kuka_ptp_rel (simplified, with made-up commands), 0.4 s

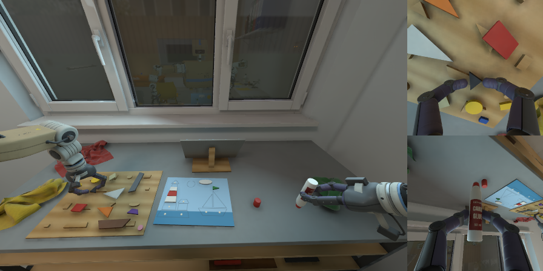R joints 113 65 -103 128 -47 -6 21, 440 -217 193, 50 48 -72, -68 73 1, 19, tips 0 -17 146, 0 18 146. L joints 100 64 -119 60 -72 14 42, 372 599 16, 0 0 -100, -70 72 0, 25, tips 0 21 130, 0 -21 131. Torso joints 416. Base. Head 14 31. Camera 117 23 548, 83 21 -52, 25 -97 0

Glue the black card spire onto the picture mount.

R: GRIP(3.5)
L: PTP_REL {A1 -0.22, A2 -0.15, A3 0.02, A4 -0.12, A5 0.18, A6 0.05, A7 0.08}
L: GRIP(16.1)
L: SET_thumb({thumb_x 0.0, thumb_y -5.5, thumb_z 0.0})
L: SET_index({index_x 0.0, index_y 5.1, index_z 0.1})
